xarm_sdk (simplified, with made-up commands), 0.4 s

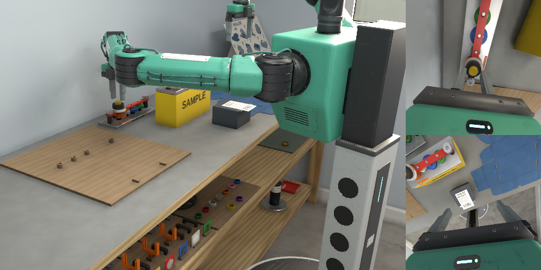R 489 -111 1185, 0 0 -100, 0 -100 0, 110. L 740 283 966, 0 -1 -100, -97 -24 0, 33. Base. Camera -630 1278 1496, 63 -68 -38, -72 -69 3
right.set_servo_cartesian([488.7, -111.5, 1184.6, 179.9, 0.2, -0.1])
right.set_gripper_position(850)
left.set_servo_cartesian([739.9, 283.5, 965.5, -180.0, -0.3, -76.0])
left.set_gripper_position(255)
base.move(0.0, 0.0, 0.0)

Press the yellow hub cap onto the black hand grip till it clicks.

right.set_servo_cartesian([488.2, -111.8, 1184.7, 180.0, 0.1, -0.1])
left.set_servo_cartesian([732.9, 310.5, 1053.0, -180.0, -0.3, -76.0])
left.set_gripper_position(480)
base.move(0.0, 0.1, 0.0)
